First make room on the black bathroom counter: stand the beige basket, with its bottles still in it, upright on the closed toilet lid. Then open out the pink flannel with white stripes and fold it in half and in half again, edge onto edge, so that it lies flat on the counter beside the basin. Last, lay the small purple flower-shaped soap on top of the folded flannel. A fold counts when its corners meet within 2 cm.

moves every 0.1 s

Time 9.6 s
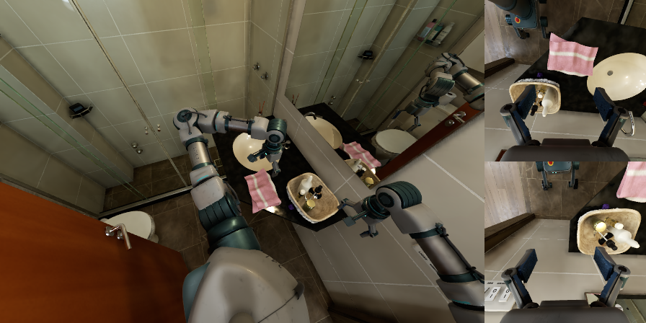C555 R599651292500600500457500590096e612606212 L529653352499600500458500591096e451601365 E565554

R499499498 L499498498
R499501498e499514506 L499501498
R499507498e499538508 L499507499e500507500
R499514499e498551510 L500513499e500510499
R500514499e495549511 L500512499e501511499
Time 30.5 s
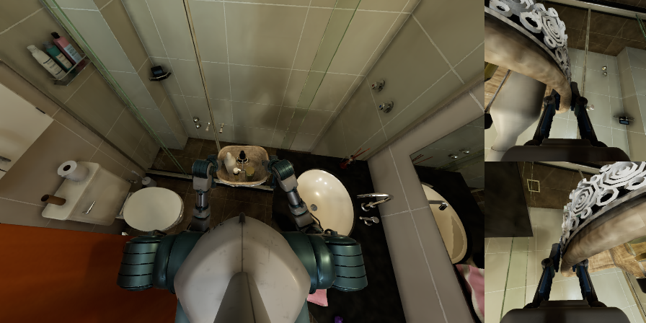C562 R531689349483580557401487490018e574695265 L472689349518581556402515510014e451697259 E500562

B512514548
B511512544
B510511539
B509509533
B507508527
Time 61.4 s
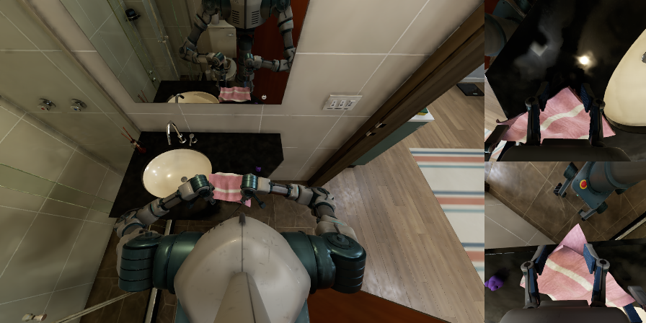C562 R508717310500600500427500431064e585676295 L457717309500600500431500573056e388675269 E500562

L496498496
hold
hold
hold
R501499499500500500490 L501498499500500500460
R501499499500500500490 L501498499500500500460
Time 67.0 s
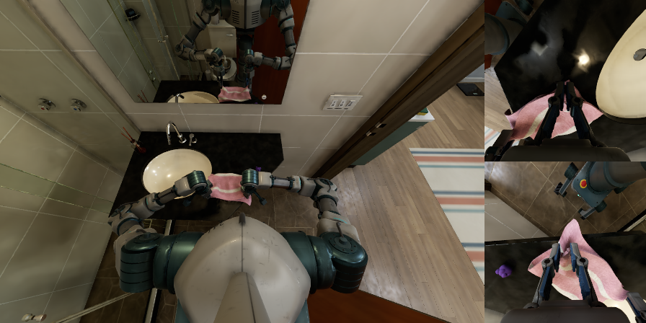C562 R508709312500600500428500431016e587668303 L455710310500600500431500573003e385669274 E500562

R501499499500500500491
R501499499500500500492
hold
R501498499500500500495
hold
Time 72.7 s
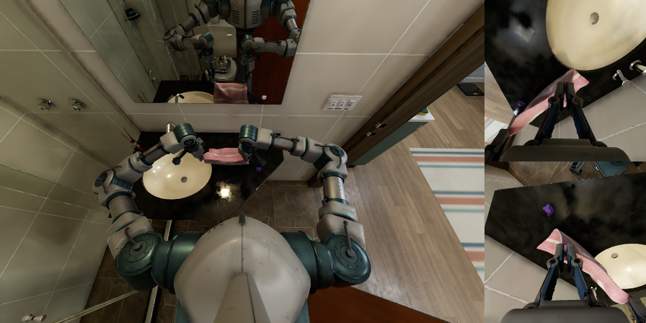C562 R505677346500599510428507431004e583634322 L450677346501599510431493572003e383640298 E500562

R501539464495500500500 L500539463495500501500e490513482
R501539465496500500500 L500539464496500500500
R501539465496500500500 L499539465496500500500
R501539465496500500500 L499539465496499500500
R501537468497500500500 L500536467496500501500
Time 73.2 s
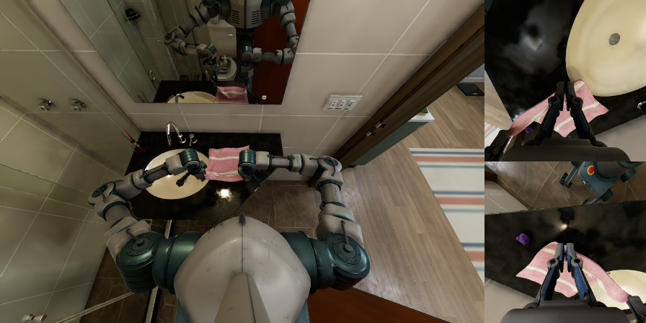C562 R505699328500600503428502431004e585648316 L449699327501600503431498572003e378647288 E500562

R502534471497500500500 L500533470
R502530474 L500530474
R501527476 L499527477499500500500
R501523480e499511494 L499523480
R501518483 L500518483
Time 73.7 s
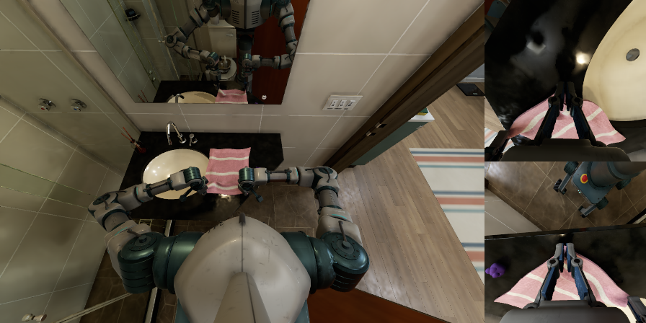C562 R505715316500600500427500431004e585657311 L449715315500600500431500573003e376653281 E500562

R502510489 L500510489
hold
hold
hold
R502504496499500499540 L500499498500500500540
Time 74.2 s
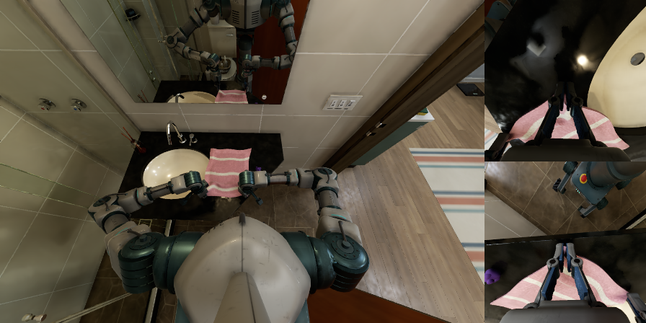C562 R504716314499600501428500431004e585658311 L449718313500600500431500573003e376654280 E500562

R502504496499500499540 L500498498500500500540
R502504496499500499540 L501498499500500501540
R502504496499500499540 L501499500500500500532
R502504496499500500540 L501499499
R501502497499500500540
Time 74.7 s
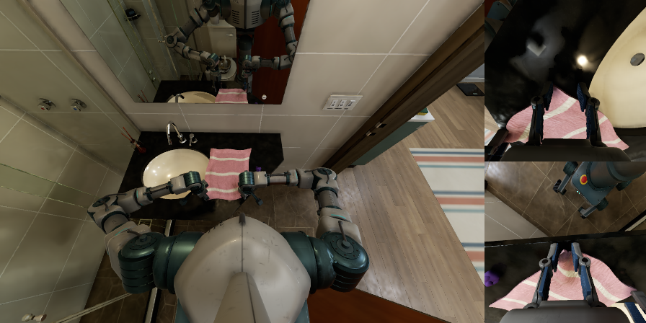C562 R505717314500600500427500431033e585658311 L448718312500600500431500573044e376654279 E500562

hold
R501500498500500500500
hold
hold
hold
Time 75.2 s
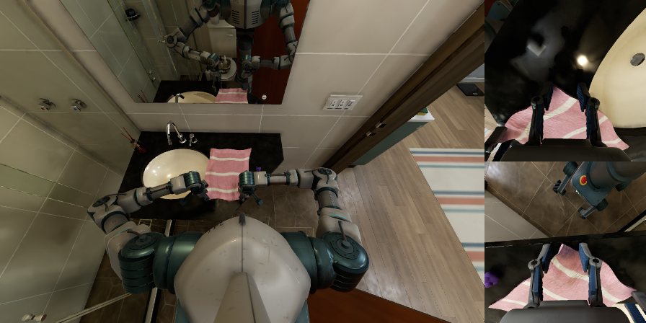C562 R505718314500600500427500431050e585658311 L448718312501600500431500573044e376654279 E500562

hold
hold
hold
R500486499 L501485500
R501473502500499500500 L502472503500501501500
R502472517501494500500 L504471517500505501500
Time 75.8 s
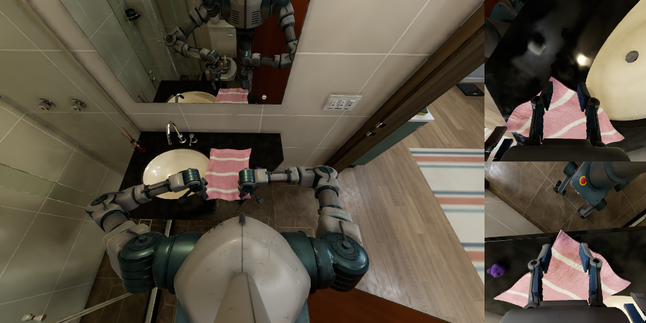C562 R505711315500600500429500430050e585656312 L449710314500600500433500574044e376652281 E500562

R502478533501489500500 L507478533501511500500
R503487543501486499500 L508487544501514500500
R503495547501485499500 L508494549501515500503
R504498548501484500500 L508497550502516500503
R504498548502484500500 L508498549502516501500
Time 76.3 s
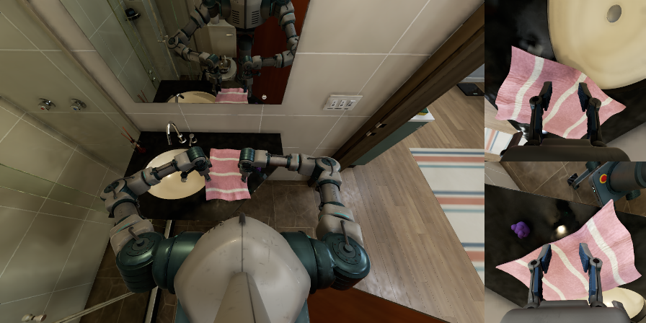C562 R506706340501600502451502413050e584647317 L453706340500600502456498590047e384651293 E500562

R503498548502484500500 L508498549502516501500
R503498548502484500500e485486510 L509498550503516500500
R504497548502484500500 L509498550503516500500
R503497548502484500500 L508497550503516500500
R503498548503484499500 L508497549503516500500
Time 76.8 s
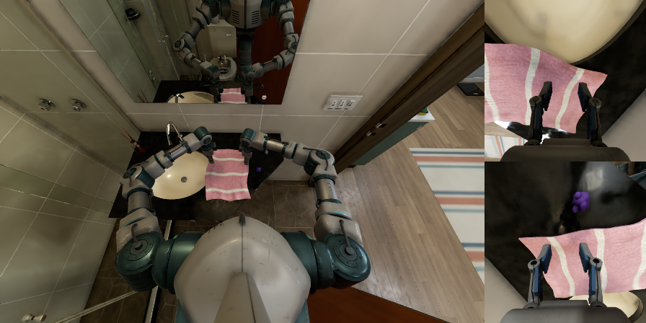C562 R507706367501600504480504402050e576641321 L457706368500600504485496599047e398648307 E500562

R503498545503484499500 L507498547503516501500
R503498537502487500500 L506498538503513501500
R503498525502491500500 L505498526502509500500
R502498512 L503499513
L501498503502501501500
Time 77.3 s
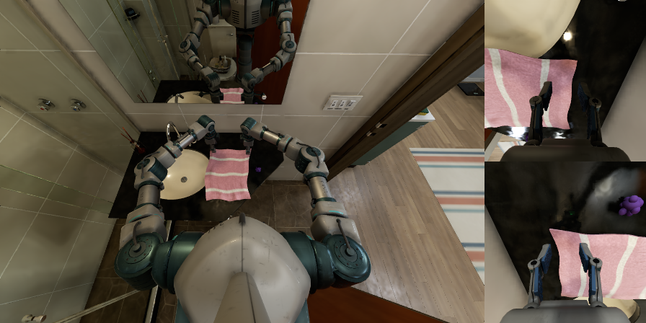C562 R508706382500600506497506400050e566638323 L459705383501600506503494600047e410645315 E500562

R501498498501500500500
hold
R500501500500500500500 L500501499500500500500
R498509504498500500500 L500509501498500500500
R497517508496500500500 L499518503496500500500
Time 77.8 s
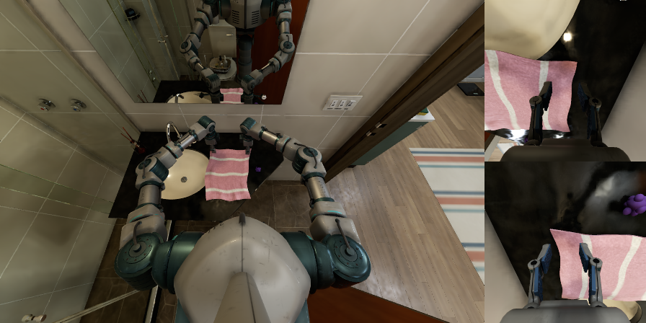C562 R507709384500600504497504400050e564639323 L459708384500600505503495600047e411646316 E500562

R496523509496500500500 L499523503495500500500
R497525507496500500500 L499524502496500500500
R499520502 L500520501
R500513498 L500514499
R501507497501500500497 L501505498
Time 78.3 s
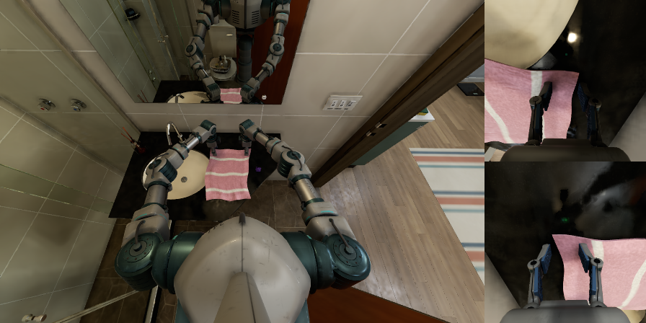C562 R506718387500600499498499400050e549643322 L458719386500600500503500600047e419649317 E500562

L501501499
hold
hold
hold
hold
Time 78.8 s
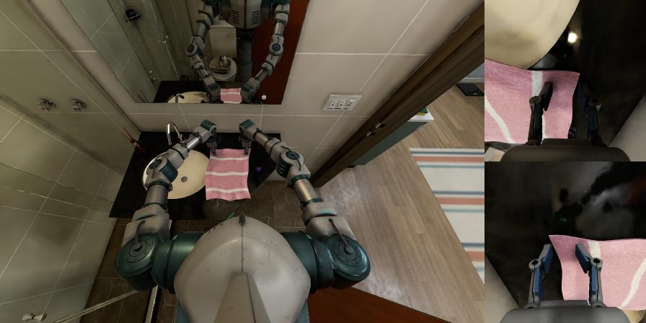C562 R506718387500600499498499400047e548643323 L458719386500600500503500600047e419650318 E500562

hold
R502504500
R502503499501500500490 L501501500500500500460
R502503499501500500490 L501501500500500500460
R502503499501500500490 L501501499501500500460
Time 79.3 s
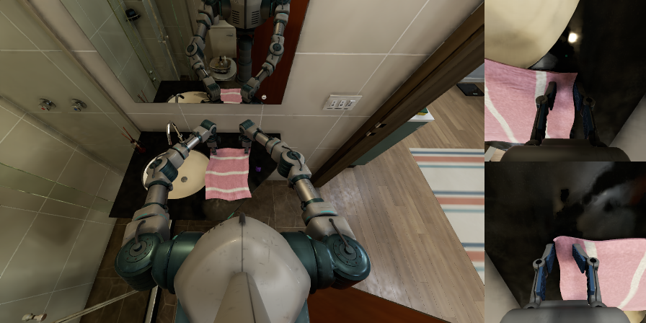C562 R506718388500600500498500400038e549643323 L458719386500600499503501600024e420649318 E500562

R502504498500500500490 L500502499501500500490
R502504499500500500490 L500503500501500500493
R502505499500500500490 L500502500
R502506498500501500490 L500502499500500500494
R502507498500501500490
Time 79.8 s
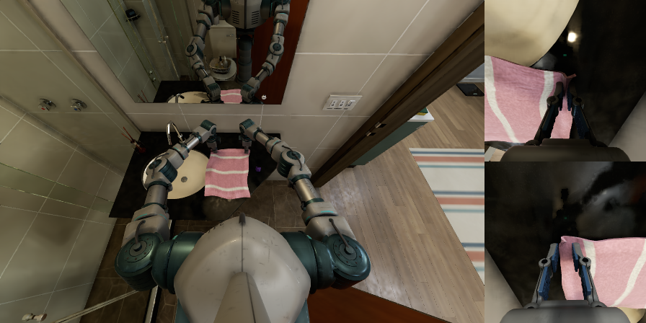C562 R506717388499600500497500400023e549643323 L459719386500600500503500600006e419650318 E500562

R502507497500500499490
R502507498501500499490
R502507499501500500491 L500502500500500500490
R503507500501500500493
R503507500501501499493
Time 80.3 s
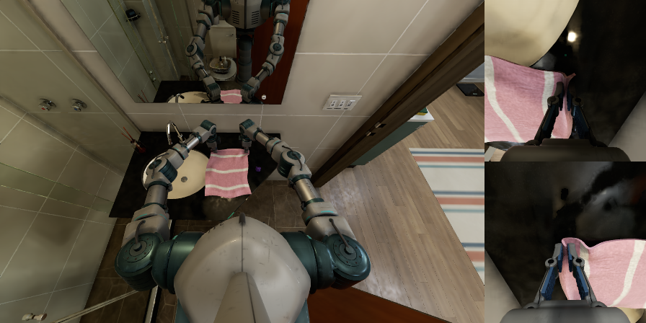C562 R506718388499600500498500400007e549643323 L459719386501600500503500600005e419650318 E500562

hold
hold
R502507499500500500500
hold
R500505499 L497501501
